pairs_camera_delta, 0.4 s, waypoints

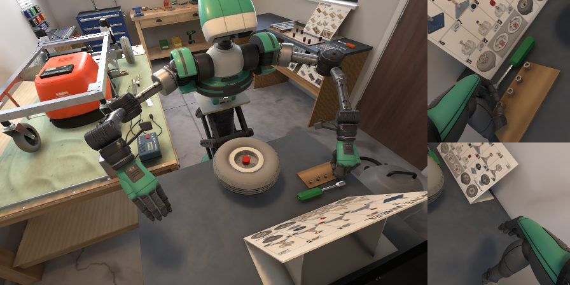R -166 160 571, 7 72 68, 73 43 -53, 95, tips 15 -8 124, 21 102 126, 4 102 125, -12 103 122, -27 100 104. L 482 120 795, 7 73 68, 11 -68 72, 2, tips 18 -34 107, 19 -57 108, 6 -45 64, -10 -42 58, -21 -41 52. Base. Camera 690, -7 -72 -69

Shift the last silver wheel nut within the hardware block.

R: position x=+0 y=-1 z=+0 grip=+1 thumb thumb_x=+0 thumb_y=-1 thumb_z=+0 index index_x=+0 index_y=+1 index_z=-1 middle middle_x=+0 middle_y=+0 middle_z=+0 little little_x=+0 little_y=+1 little_z=-1 | L: position x=+0 y=+3 z=+3 rotation rx=-0.5 ry=-0.1 rz=+0.1 grip=-2 thumb thumb_x=+0 thumb_y=-3 thumb_z=-2 index index_x=+1 index_y=+4 index_z=-2 middle middle_x=+0 middle_y=+0 middle_z=+0 ring ring_x=+0 ring_y=+1 ring_z=+1 little little_x=+0 little_y=+0 little_z=+0 | base forward=+0 left=+0 turn_left=+0.0
